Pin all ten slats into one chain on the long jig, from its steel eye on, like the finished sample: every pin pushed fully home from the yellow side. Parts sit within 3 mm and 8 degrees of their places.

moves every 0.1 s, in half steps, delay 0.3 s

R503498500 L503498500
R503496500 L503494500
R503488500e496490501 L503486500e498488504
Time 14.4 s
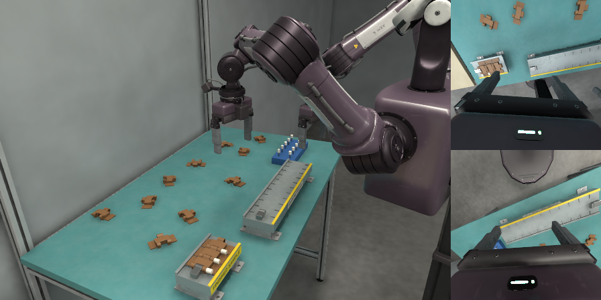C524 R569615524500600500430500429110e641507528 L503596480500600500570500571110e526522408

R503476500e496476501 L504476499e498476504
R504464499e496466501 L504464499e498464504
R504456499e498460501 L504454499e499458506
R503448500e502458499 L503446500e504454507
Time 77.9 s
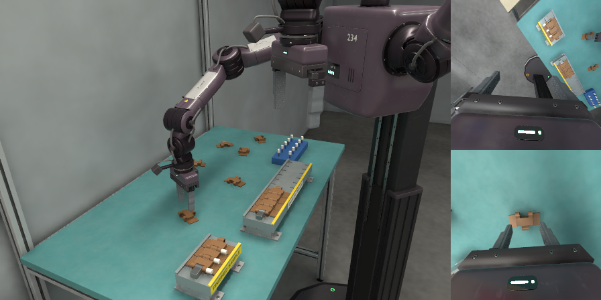C524 R463658502500600500444500583058e502552554 L531552408500600500466500594110e606477398

R506536501
R503532500500500500472
R503520500
R503508503
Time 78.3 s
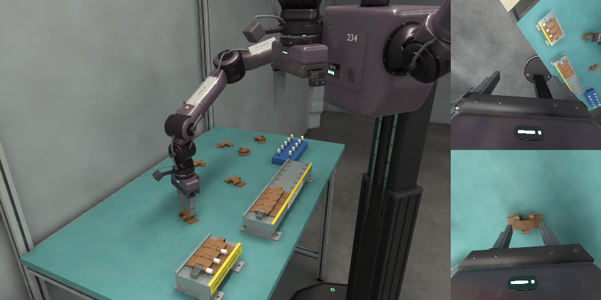C524 R464663502500600500444500583058e503554552 L531552408500600500466500594110e606477398

R504502502
R503500503
hold
hold
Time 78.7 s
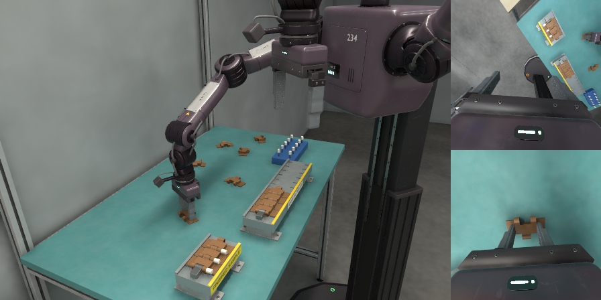C524 R464668501500600500444500583043e504557549 L531552408500600500466500594110e606477398

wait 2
R503492503
R503478503
R507450502
R515428506500498500500
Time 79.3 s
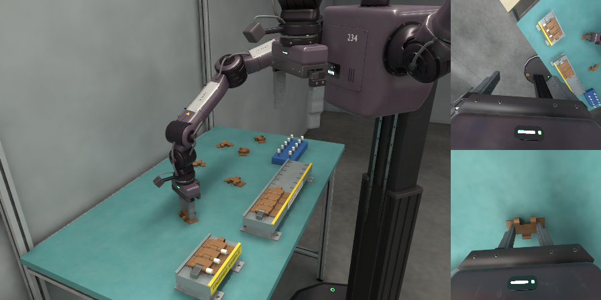C524 R464668501500600500444500583043e504557549 L531552408500600500466500594110e606477398

R536418509499494498500
R561420514499490498500
R587440521500484500500e497464557
R607464526502480499500
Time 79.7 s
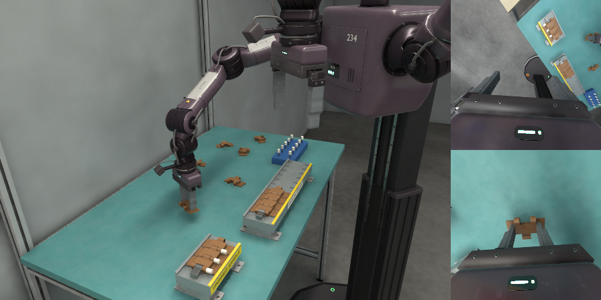C524 R466656502499600500443500582043e502552555 L531552408500600500466500594110e606477398

R615484527502480499500
R618496527502480499500
R621500527500478497500
R620500526499478498500
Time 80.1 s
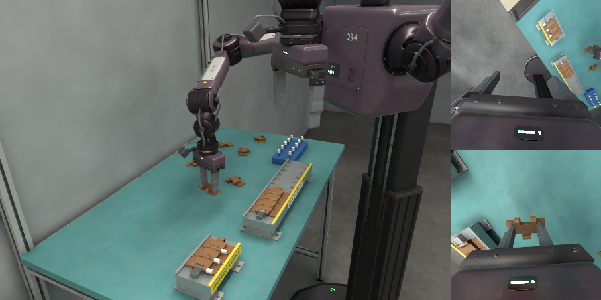C524 R486645506499600500433500574043e502544570 L531552408500600500466500594110e606477398

R620502526500478500500
R618500527500478500500e504508505
R615500527502480499500
R607500523502482499500
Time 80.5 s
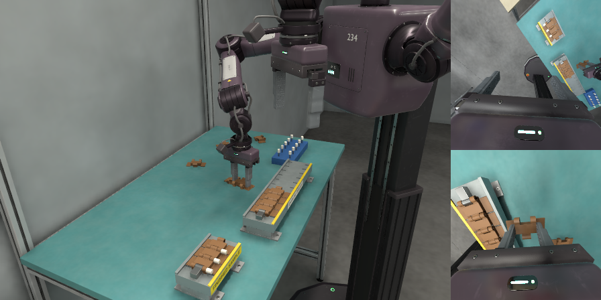C524 R509644511500600500423500563043e505545579 L531552408500600500466500594110e606477398

R585500518500486500500
R561500514500490500500
R533502509499494498500
R515504506
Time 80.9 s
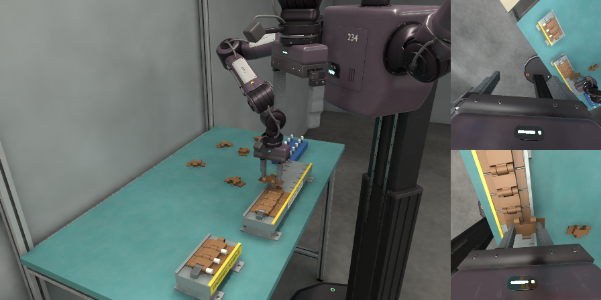C524 R537645517500600500413500549043e505548578 L531552408500600500466500594110e606477398

R505508503500498500500
R503512500
R502510499
R501506502
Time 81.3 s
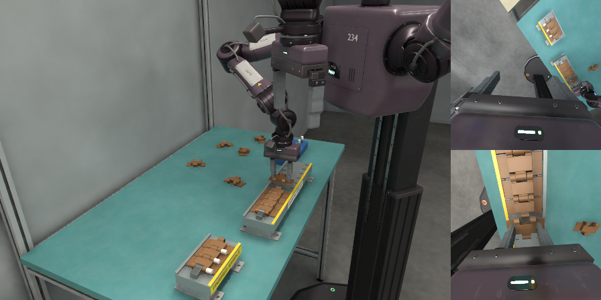C524 R543645518500600499411500546043e506551577 L531552408500600500466500594110e606477398

hold
R501500502
hold
hold
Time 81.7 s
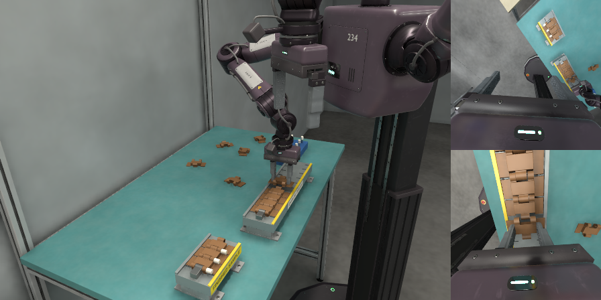C524 R543648518500600500411500545043e506552577 L531552408500600500466500594110e606477398

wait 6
R503502500500502500500
R502504499
R500508500
R501510502
R503510503
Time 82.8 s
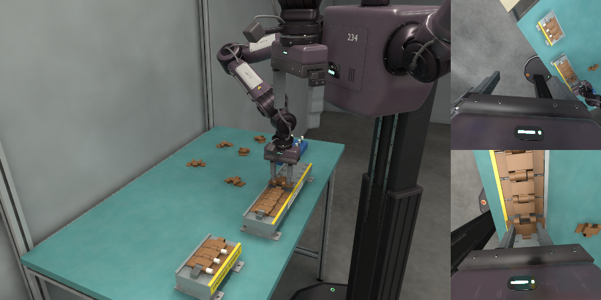C524 R543648518500600500411500546043e506552577 L531552408500600500466500594110e606477398

R503510503
R501510502
R501510502
R501510502
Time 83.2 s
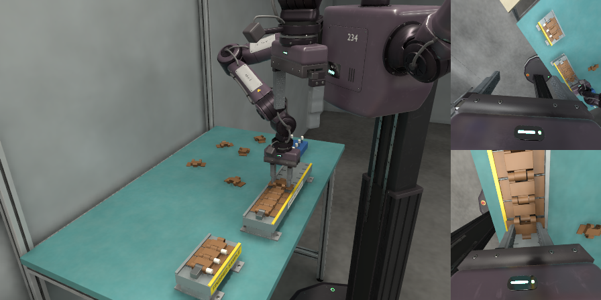C524 R543650518500600500411500546043e506554577 L531552408500600500466500594110e606477398

R501506502
R503502500
hold
hold
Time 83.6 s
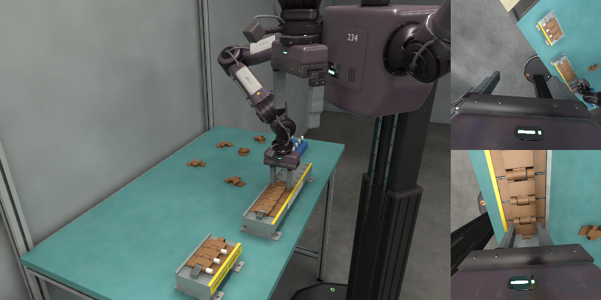C524 R543652518500600500411500546043e507555577 L531552408500600500466500594110e606477398

R501500502500500500512
hold
hold
hold
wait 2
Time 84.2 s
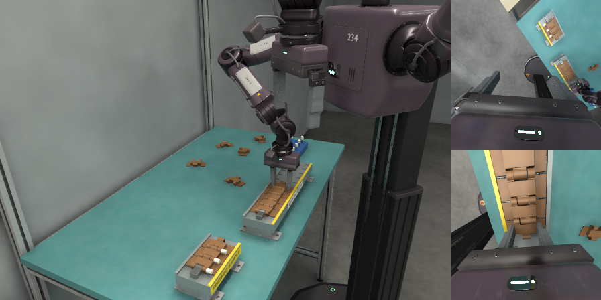C524 R543653518500600500411500546043e507555577 L531552408500600500466500594110e606477398

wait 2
R501486502
R501474502500500500503
R498472504500504500500
R493476511500510500500
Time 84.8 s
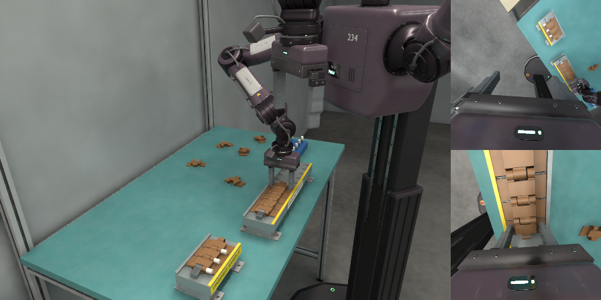C524 R543653518500600500411500546055e507555577 L531552408500600500466500594110e606477398

R479486525500522500500
R462496542500538500500
R446500560500554500500
R435500572500568500500e545466595
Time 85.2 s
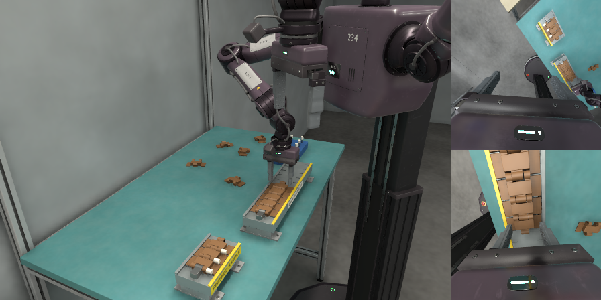C524 R542648518500600500412500548058e507552579 L531552408500600500466500594110e606477398

R429500577500574500500e551464590
R426500579500574500500e556470578
R427498578500576500500e555474566
R426498577500576500500
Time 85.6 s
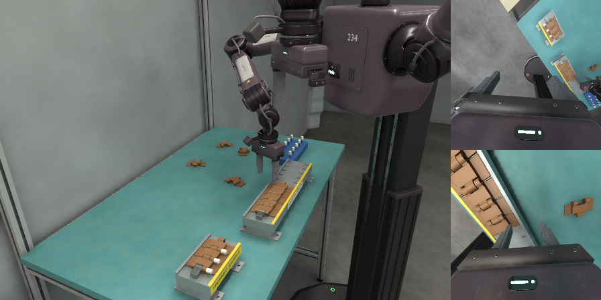C524 R533647529500600500434500575058e514546597 L531552408500600500466500594110e606477398

R426500577500574500500
R426498579500574500500
R426498579501576502500
R426500579501576502500
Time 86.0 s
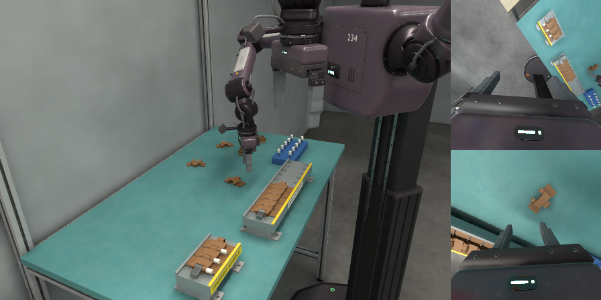C524 R514647549500600500494500600058e527540612 L531552409500600500466500594110e606478398

R427500578500574500500
R427498578500576500500
R427498575500576500500
R427500575500574500500
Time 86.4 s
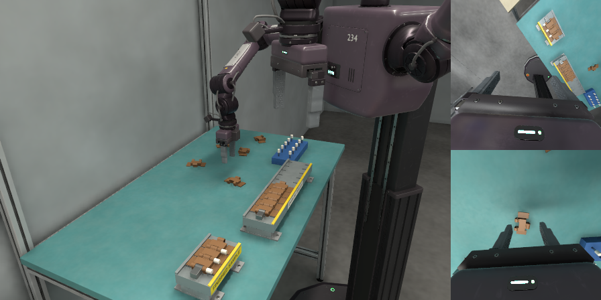C524 R497647567500600500551500586058e534538618 L531551409500600500466500594110e606477398

R427510575502574499500e469504479
R429524574502572499500
R437540565501562502500
R452550552501550502500
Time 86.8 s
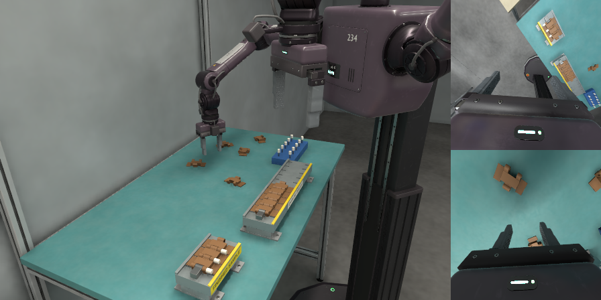C524 R482647583500600499587500549058e534538618 L531551409500600500466500594110e606477398

R470534533501532502500
R487510516501516502500
R497498505501508502500
hold
